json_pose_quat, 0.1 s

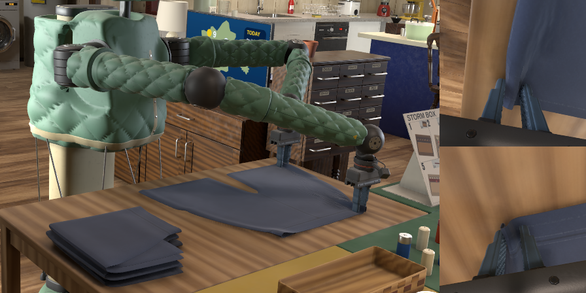R 966 68 15, -1 -1 -100, -24 -97 1, 20. L 575 289 15, 0 0 -100, -23 -97 0, 21. Base. Camera 1678 -1734 694, -54 80 -27, 81 58 7
{"right": {"position": [0.966, 0.068, 0.015], "rotation": [0.004, 0.993, -0.121, -0.003], "gripper": 0.020}, "left": {"position": [0.575, 0.289, 0.015], "rotation": [0.001, 0.993, -0.117, 0.001], "gripper": 0.021}, "base": [0.000, 0.000, 0.000]}

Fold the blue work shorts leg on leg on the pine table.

{"right": {"position": [0.965, 0.067, 0.013], "rotation": [-0.001, 0.993, -0.121, 0.001], "gripper": 0.015}, "left": {"position": [0.575, 0.288, 0.014], "rotation": [0.002, 0.993, -0.117, 0.000], "gripper": 0.016}}
